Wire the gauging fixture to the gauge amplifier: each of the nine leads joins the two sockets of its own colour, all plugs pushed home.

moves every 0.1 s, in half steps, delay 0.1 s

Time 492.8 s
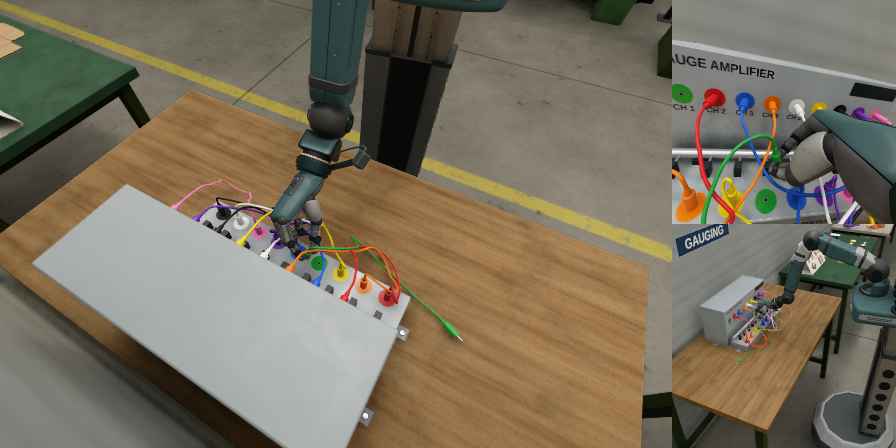C556 R491631323520584449418486445003t515534624i516558626m507545564e514510395

R513518508t501508498i501492498
R526506515500498500500t501507498i501493498
R531500519500496500500t501508498i501491497
R528498516t500510497i501489496
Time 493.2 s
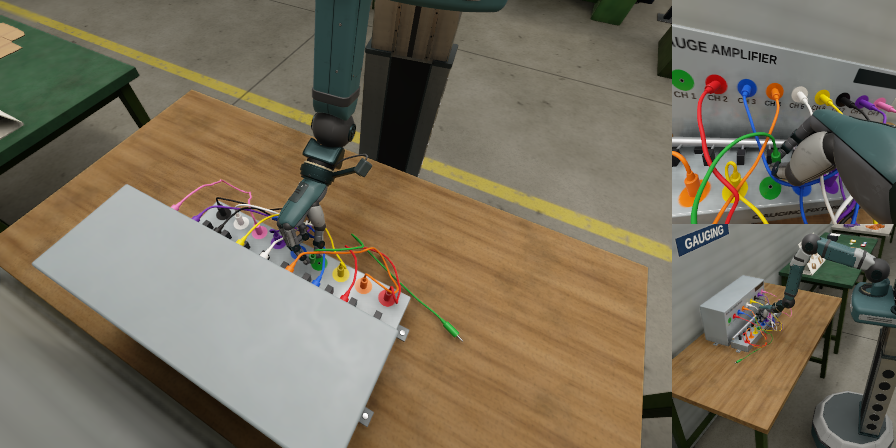C556 R493636324521583449418486444002t515534625i516558626m507545564e514514394

R513498507t500507498i501492497
R497496497i501493498
R492496494
hold
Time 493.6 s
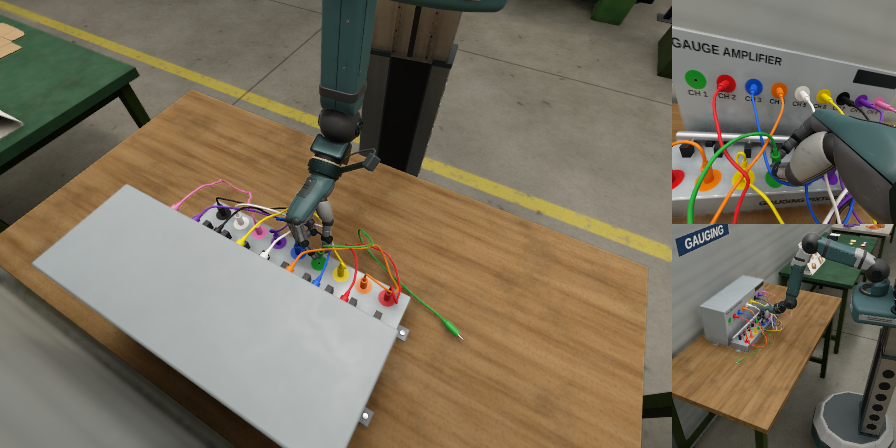C556 R496636326521583449419486443002t515534625i516557626m507545564e515513393

hold
hold
hold
R501508496507506487500
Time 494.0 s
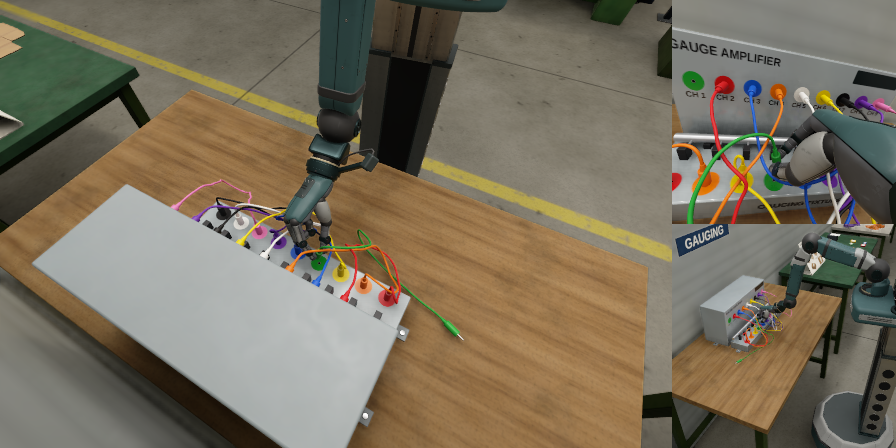C556 R495635326521583449419486443002t515534624i516558626m507545564e515513394

R501516491514512477500
R502516493513510481500
R499512498
R499510503m499499501
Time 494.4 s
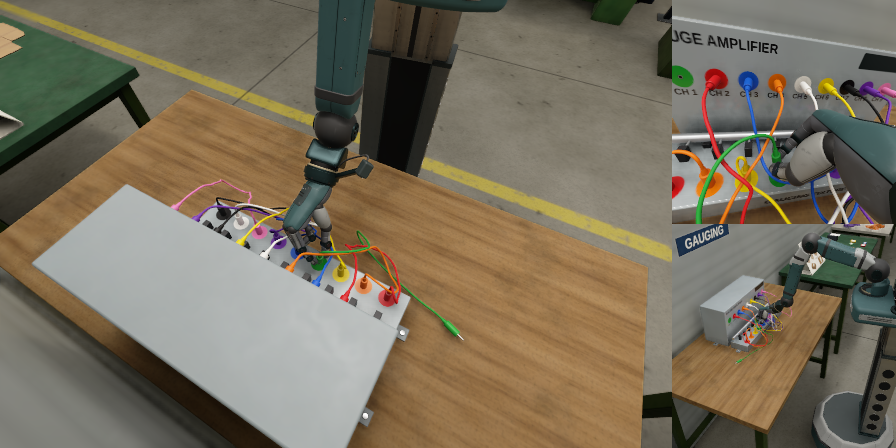C556 R496638324528584453415499448002t514534624i516558626m507545564e515512393

R500510500
hold
R500504500t501508498i502492497
R501502502t501509498i502490497m500501499
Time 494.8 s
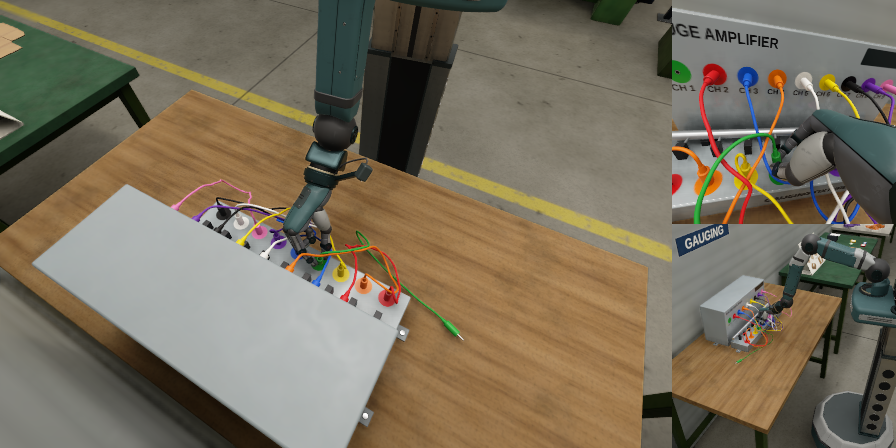C556 R495639324528584454415499448002t515534624i516558626m506544565e515514393

Rt501510497i502489496
Rt501511497i501488496m500501498
R500500500501498502500t501514496i502485495
R500500500506494505500t502519493i503481492
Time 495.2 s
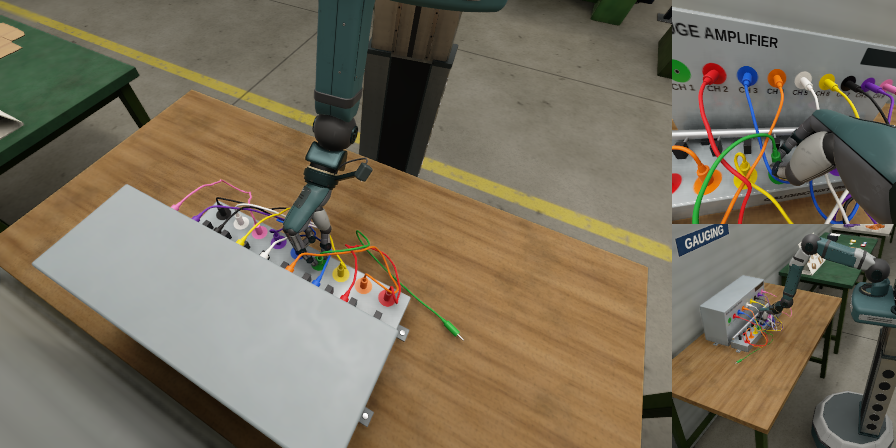C556 R495639325528584454415499448002t515534625i516557626m506545564e515514393

R499500503513488508500i504480492
R497500503516486510500t502517494i503483493
R497500503514486510500t501511497i499488496m500500499
R498502501509490508500t501512496i495487495
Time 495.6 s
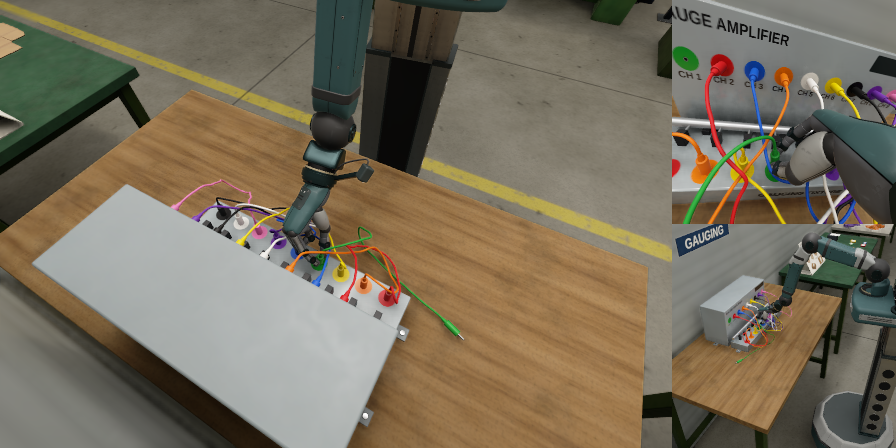C556 R495639326526589463419499441001t515535624i521557626m506545563e515512394

R499508503t501514495i499484494
R501514504t501517494i502482493
R502516506t502518493i504480492
Rt501519493
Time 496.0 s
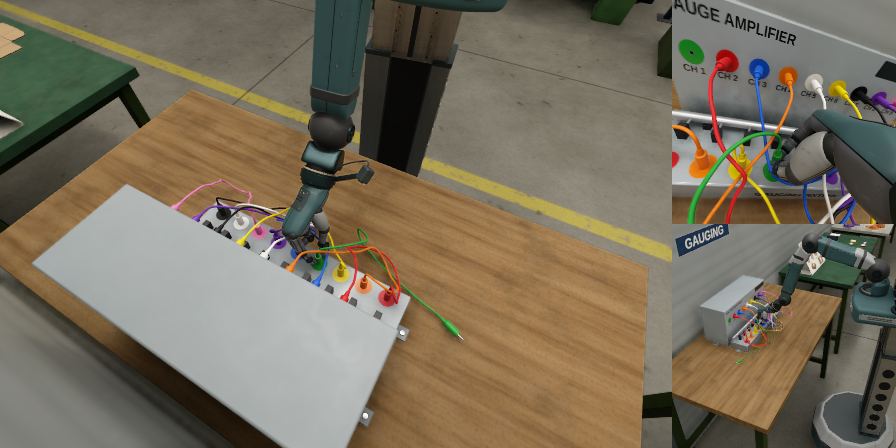C556 R495640325525591466421498438001t516535624i516557626m506545562e515512394

R502512506
Ri498479491
hold
hold
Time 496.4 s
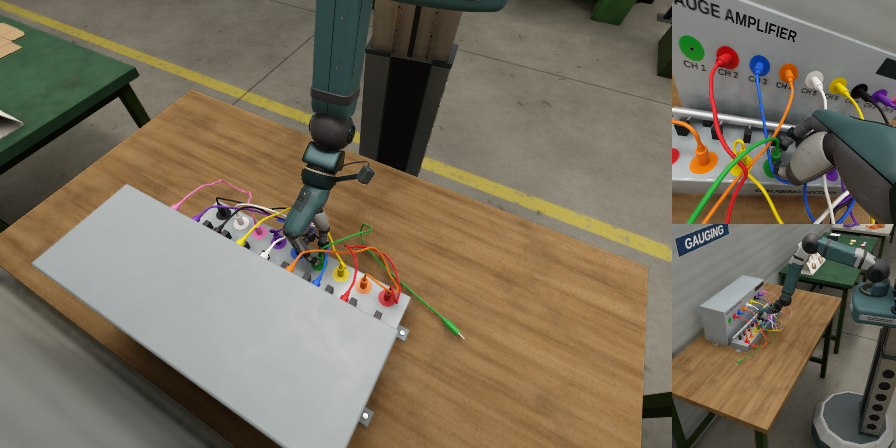C556 R495641326525591466421499438000t514537624i524556626m506545562e515513393

hold
R499502498499502498500i496481492
R499498496t503512496i495485493m500499503
R501494496499502498500t503503499i493496497m500498507
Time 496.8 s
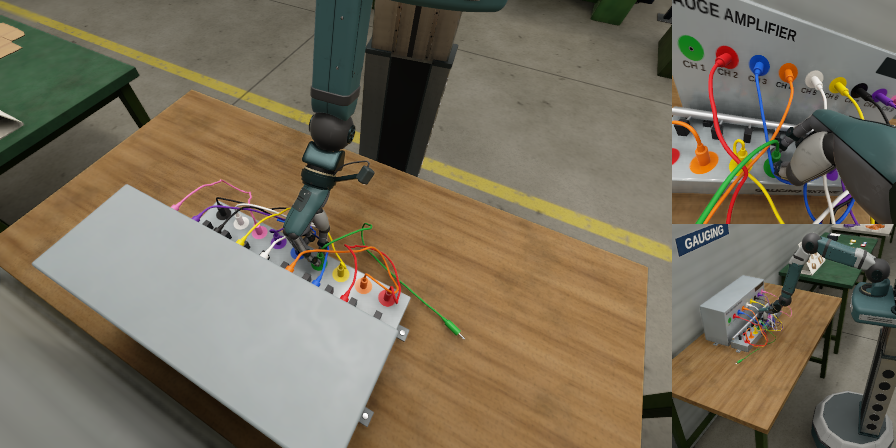C556 R495641326525591466421499439000t512537623i526555626m506545562e515513394

R500492494497502499500t503497501i492504499m500500508
R501494496497502499500t504497501i497504500m500501508
R499492498497502499500i498503500m500500505
R501494497t503499500m500500505
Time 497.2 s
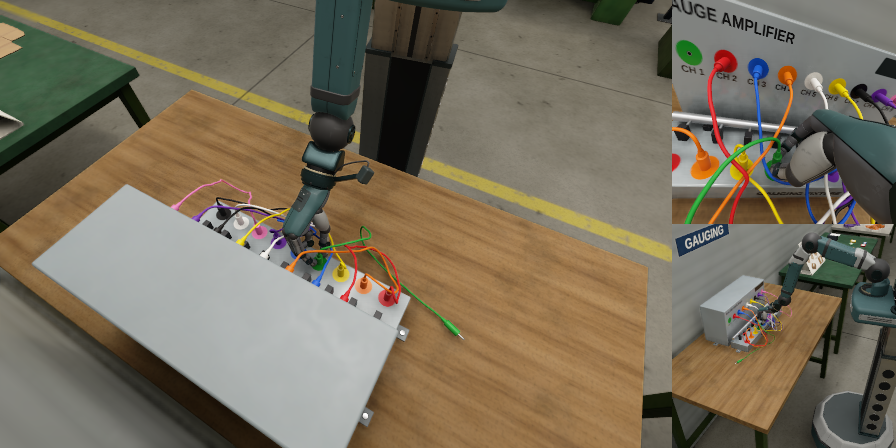C556 R495640325526590465420500440004t514533624i517560626m506544572e515512394

Ri499500500m500500505
Rt501506500i500494500m500500502
Rt500506500m500500499
Rt500501500i501493500
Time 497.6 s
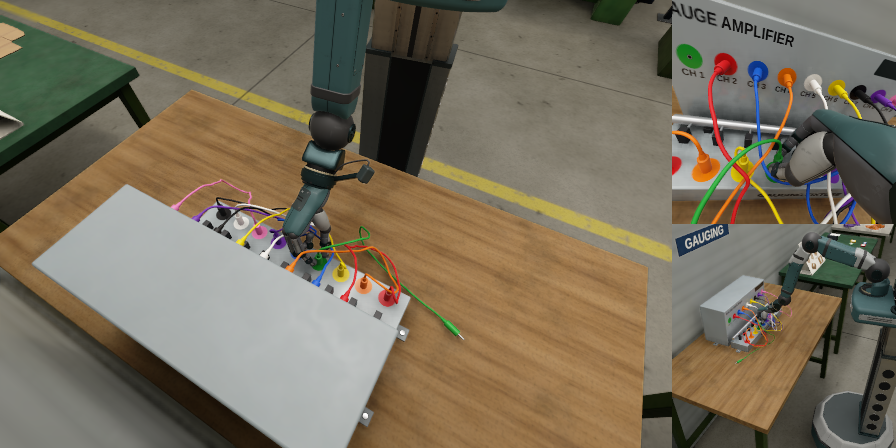C556 R495639325526590465420500440003t515534625i516559626m506544576e515512394

Rt501514496i503485495m500500497
Rt503527489i505473488m500500497
Rt505537482i507465480m500500497
Rm500500497
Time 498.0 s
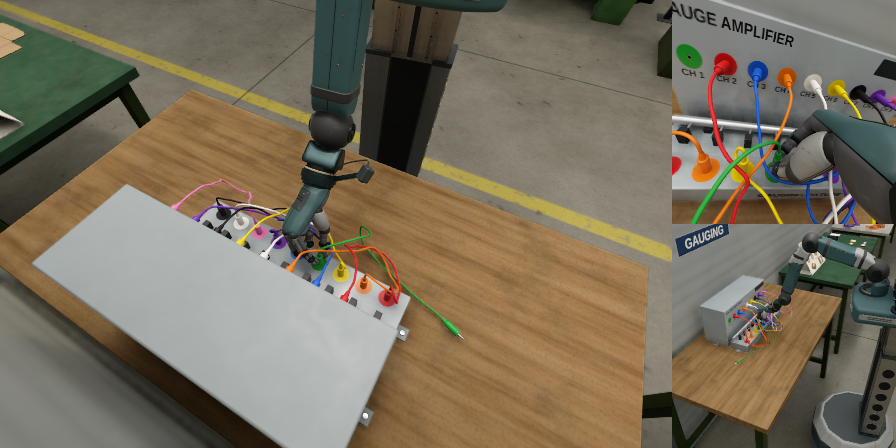C556 R495639325526590465420500440001t515534625i517556626m506544573e515512394

R501504502t505536483m500500497
R500508506i507466481m500500497
R502514508m500500497
R502518508
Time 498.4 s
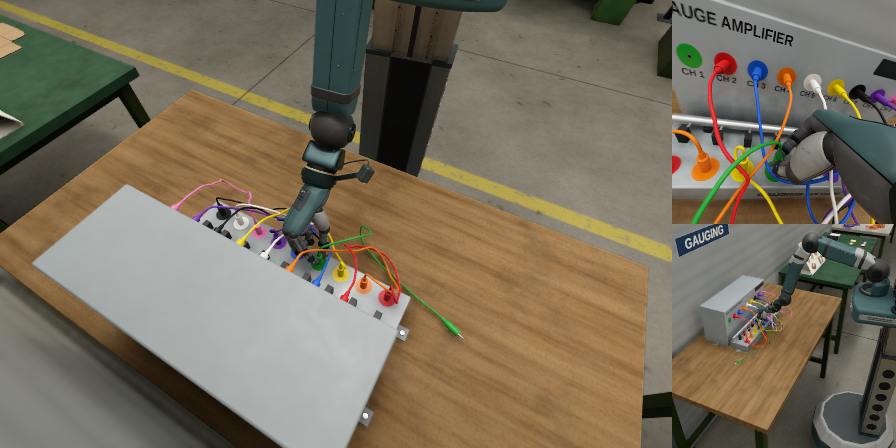C556 R495639325526590464420499440000t515535625i516556626m506544569e515512394

R505520509m500500497
R505524509
R505526509m500500497
R507526508
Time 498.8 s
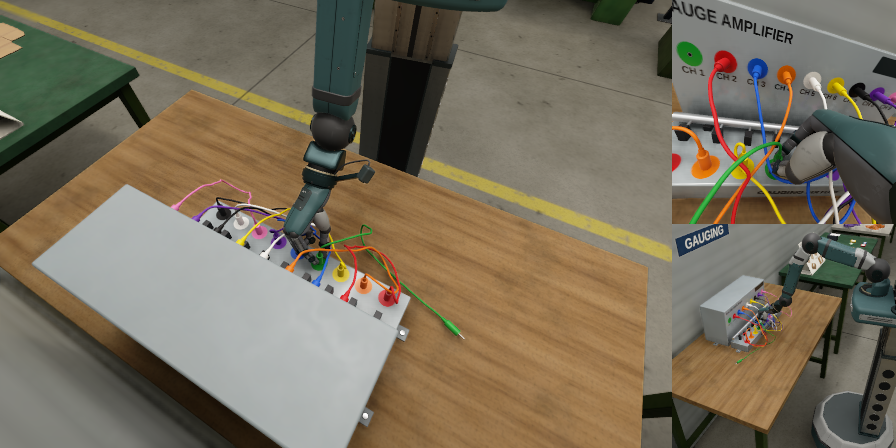C556 R495640326525589463420498440000t515535625i516556626m506544566e515513393

R506528505m500501497
R505528503
hold
hold
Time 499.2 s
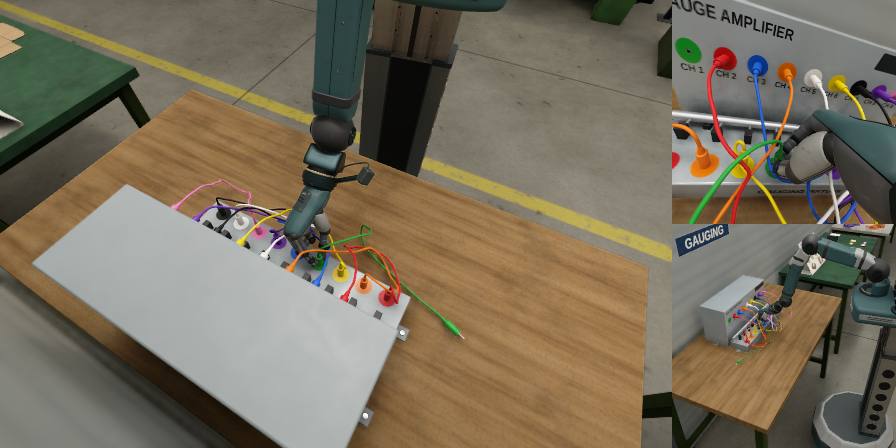C556 R495641326526589463420498440000t515536625i516557626m506545563e515514393

hold
R503512501i507466481
R500502500t503526489i505475488m500500502
R500502500t501508497i501493496m500499504
R498502501t500495499i499506499m500497508
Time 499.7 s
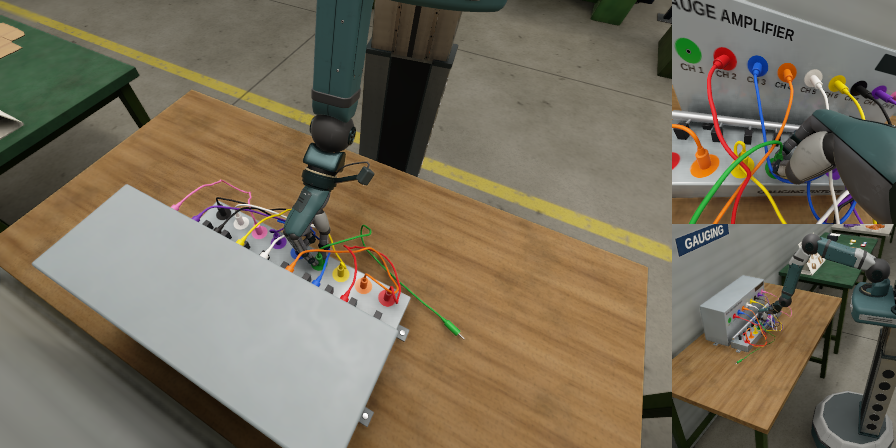C556 R495641326526590464420499440000t515536625i516557626m506545563e515513393

R497494503t500493500i499508500m500499509
R495482506500502500500t500494500i499506500m500500508
R495468512t500489500i500509500m500501506
R497458518500502500500t500490500i500505500m500501504
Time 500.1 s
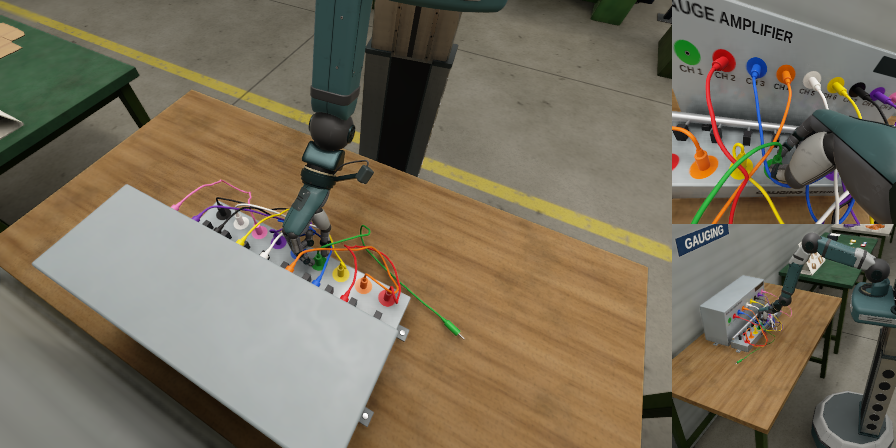C556 R495640326526590464420500440008t515530624i515564626m506543573e515512394

R501446523t500491500m500500501
R507438527m500500499
R510442526t500498500m500500498
R509454522t500501500
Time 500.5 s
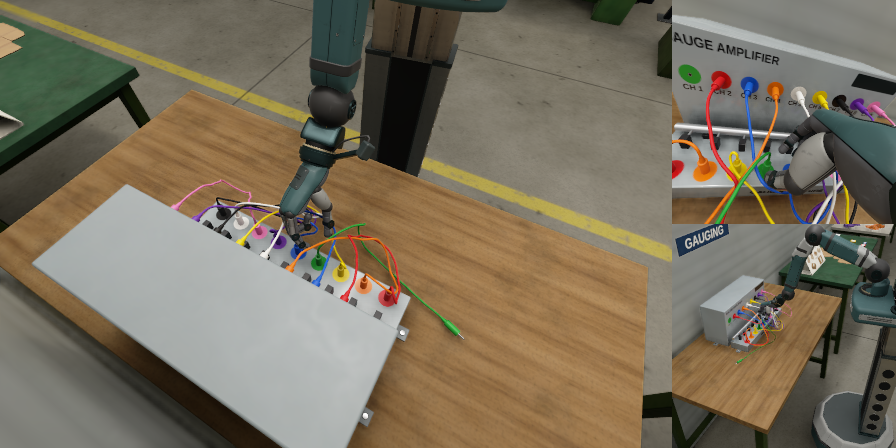C556 R495629331525590464419499441021t515521624i515569626m506544576e516501398

R506474511t500504500
hold
Rt500503500
hold
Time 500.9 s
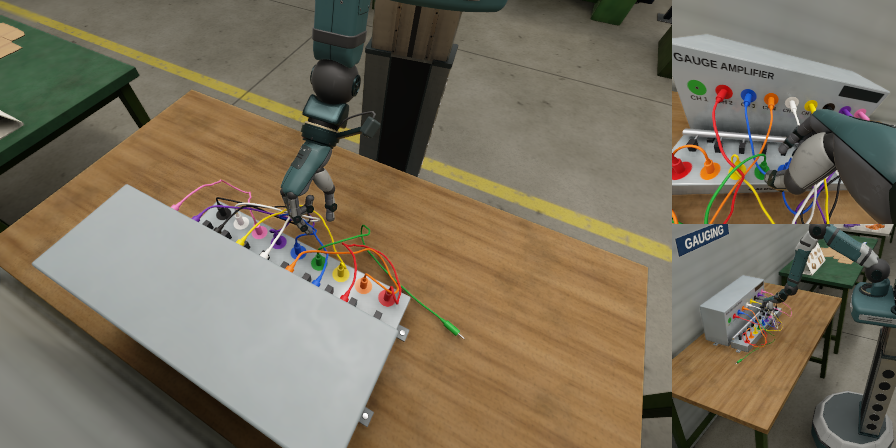C556 R496623334525590464419499441018t515523624i515569626m506544575e517495401

hold
hold
hold
R503500501i500498500
R517494501500498500500t500502500i500496499
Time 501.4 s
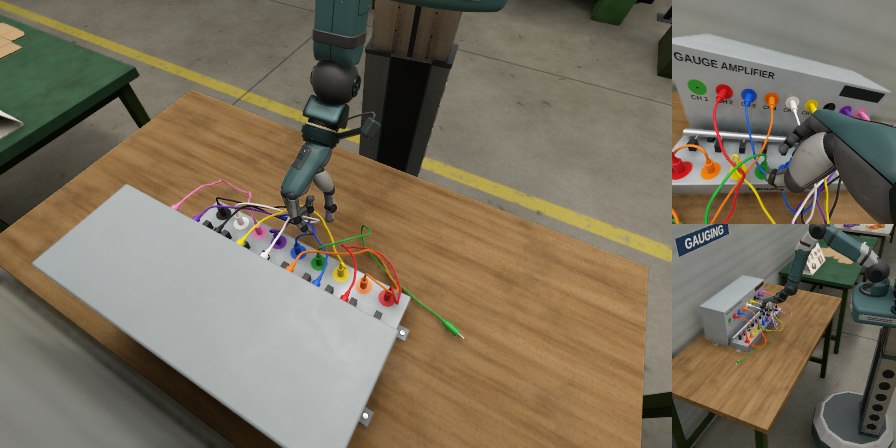C556 R496623333525590464419499441017t515524624i515569626m506544575e517495401

R534486500499494498500t501513497i502486496m500499498
R554478500499492498500t500503499i500496499m500499500
R573474498497490499500t501513497i502488497m500500498
R586476492495488497500t499497502i499506502m500500501
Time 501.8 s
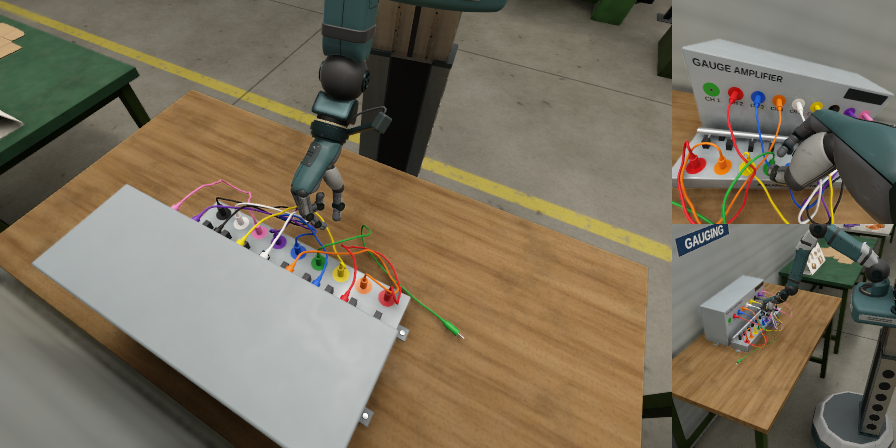C556 R502620334527590465421500439005t516532623i516559623m507543573e520492401

R591478482492488496500t500504499i500497499m500500499
R591486469492488494500t499494502i498508502m500500501
R589492455491490492500
R588498445491490490500
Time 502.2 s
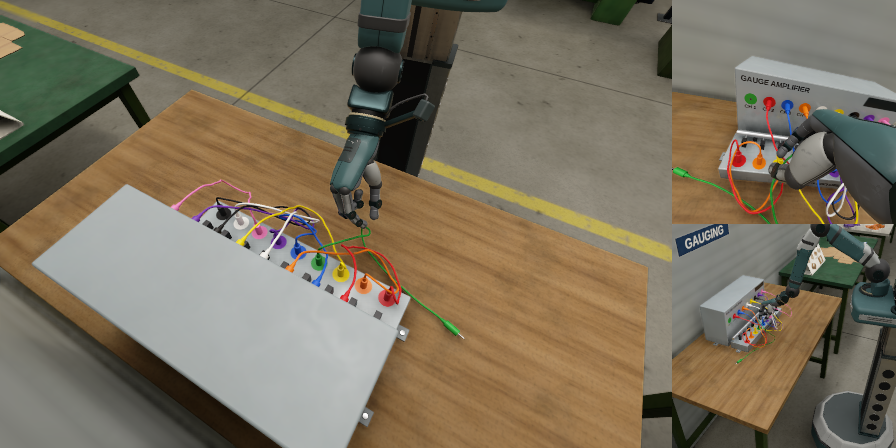C556 R518616331532588464426499433003t516533623i516559624m507543573e529489400

R586500441491490492500
R581508439491490492500t500499500
R575516439491494490500
R562532436493496490500
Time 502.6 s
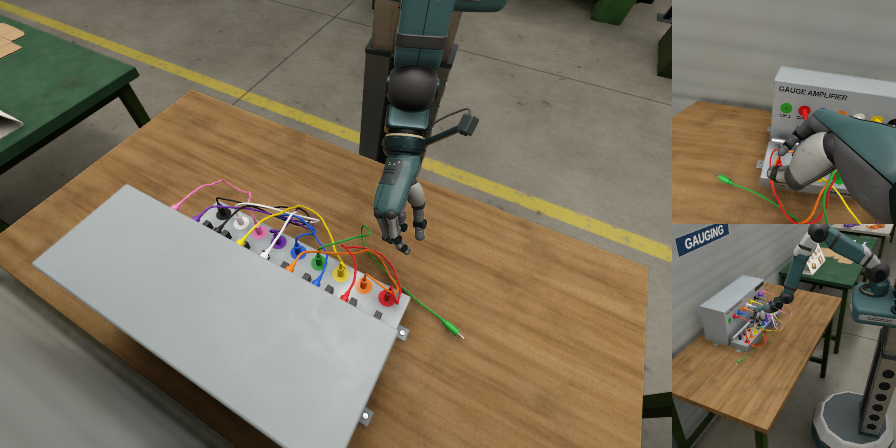C556 R537616318540583461431498427010t515529624i515565625m507544574e538493396

R550544434493498490500
R538558434491500490500
R529566434491502490500
R523572440493502490500
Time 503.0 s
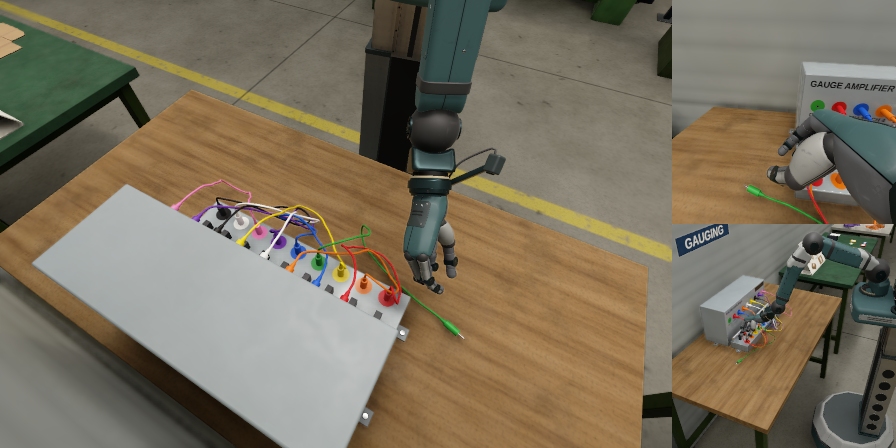C556 R549624304546578457433499426010t515529624i515565625m507544574e544507389

R519572448493504492500
R511566463494504494500
R505560477494504494500
R499546490
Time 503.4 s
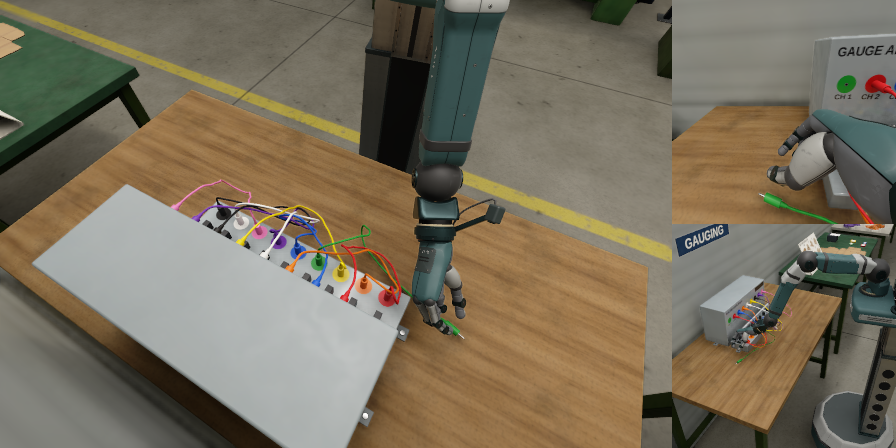C556 R554639293550573453431500427011t515529624i515565625m507544574e546526384

R497532499
R496516501
hold
hold
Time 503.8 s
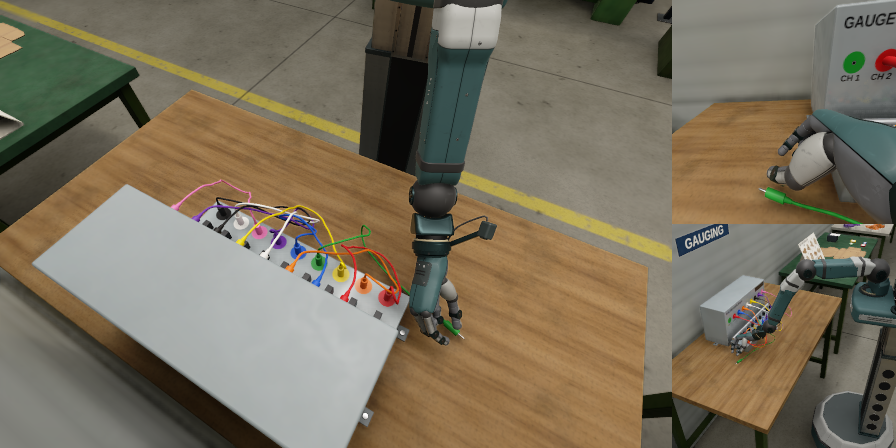C556 R554646292551571451431500428011t515529624i515565625m507544574e546534384

R498500501
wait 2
R506508506
R511516515500498500500
R517524522
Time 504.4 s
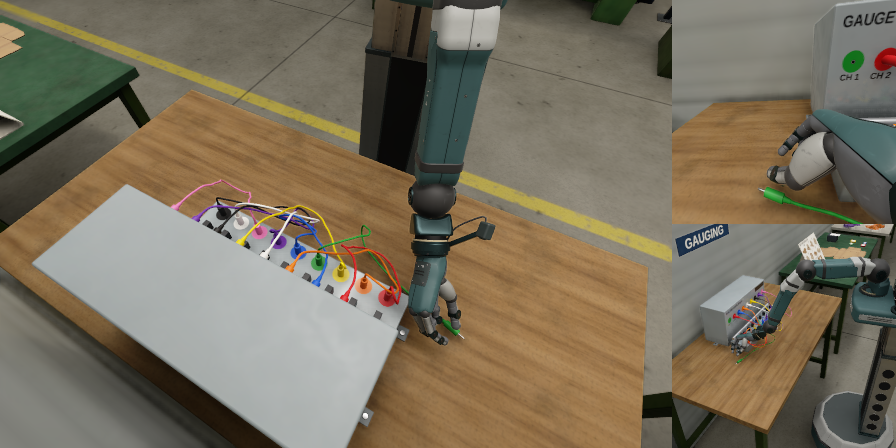C556 R554646292551571451431500428011t515529624i515565625m507544574e546534384

R519526521500496500500
R516530516
R507532510
R503526503
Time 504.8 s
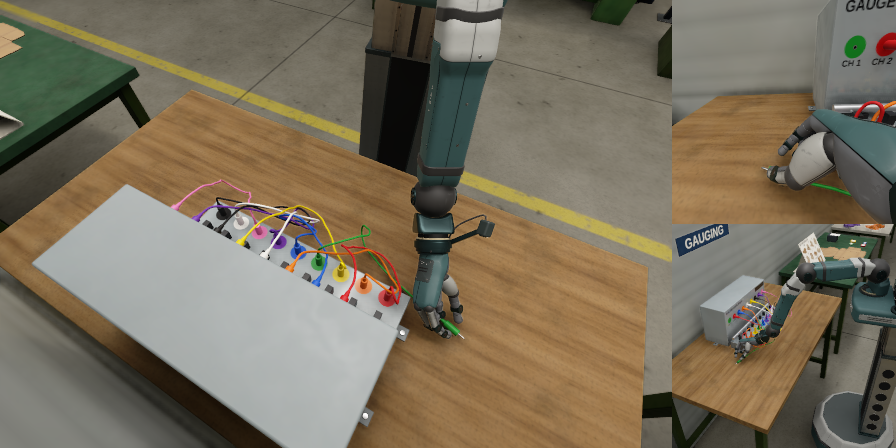C556 R557652297552571452432500427011t515529624i515565625m507544574e548538384

R501518502
R500508500
hold
Rt500505500i501496500
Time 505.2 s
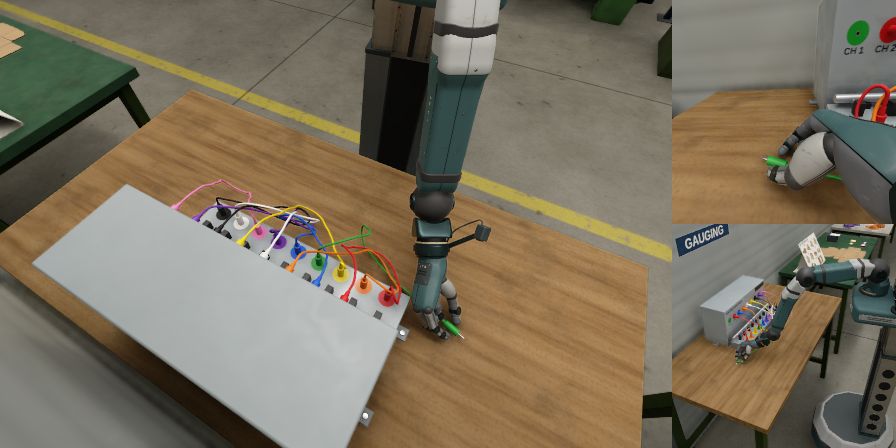C556 R558656297552571452432500427010t516529624i515565625m507544574e548542384

hold
Ri500496500
Rt499504500i500496500
Rt499504500i500496500
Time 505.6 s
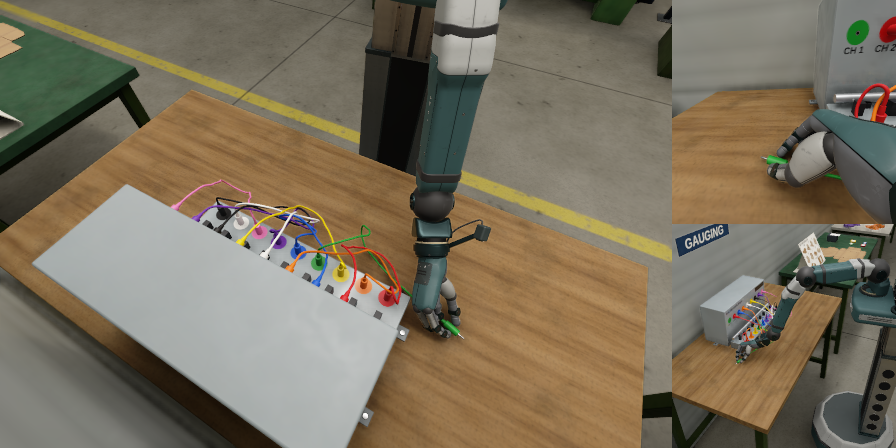C556 R558656297552571452432500427005t516532624i516561625m507544574e548542384

Rt499504500i501496500
Rt499501500i500499500
Rt499503499i500498499m500500499
R501504496497500499500m500500498
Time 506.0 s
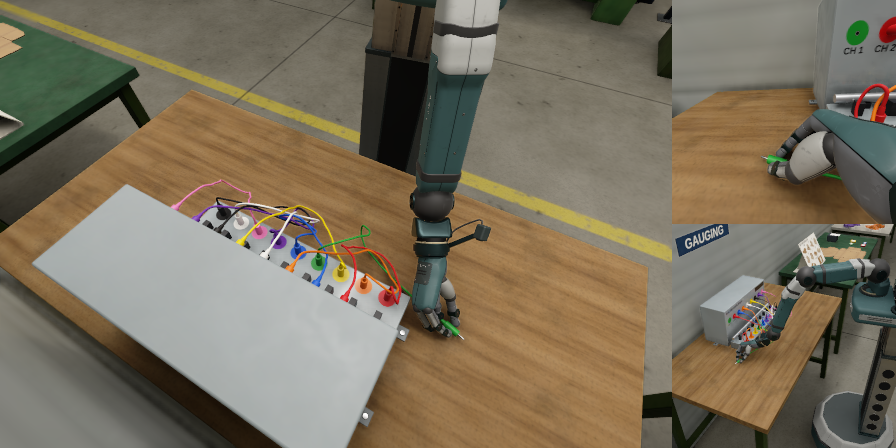C556 R558656297552571452432500427002t516534625i516559626m507544574e548542384

R509504481494502494500t499505499i501496499m500500497
R518506463490504488500t499504499
R520508456484508482500
R514510464479508479500
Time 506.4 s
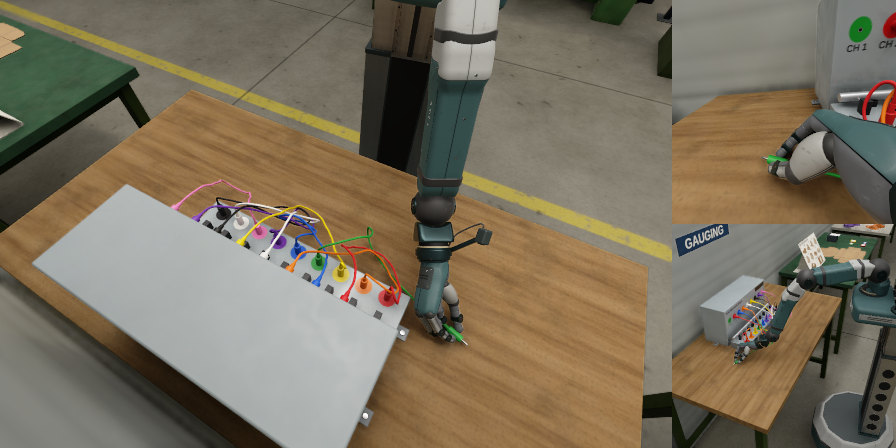C556 R560656293554567449431500428002t516535625i516559626m507544571e549545384

R509508481485506486500
hold
hold
hold
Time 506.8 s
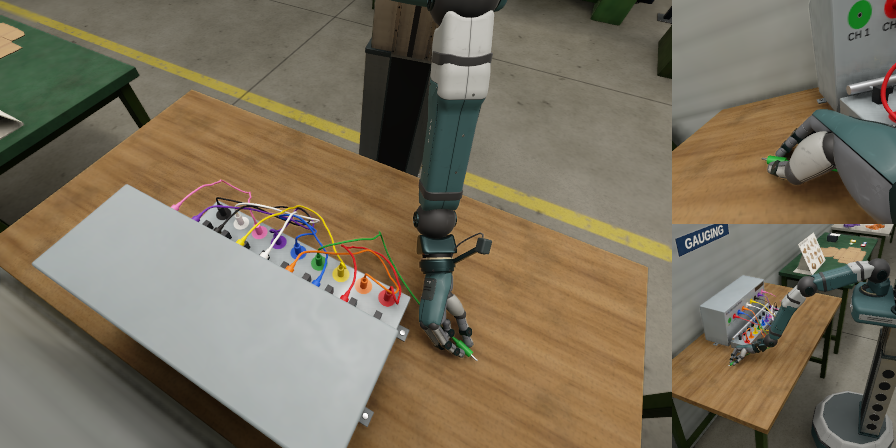C556 R562656288558556441428500431002t517534625i516558626m507544571e550553385

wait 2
Rt498506499i500495499m500500499
R499502498t499510497i501491497m500500498
R497494503t500514495i502487495m500500497
R496482508t500515495i502487495m500500497
R493466511498502501500t500512496i502489496m500500497
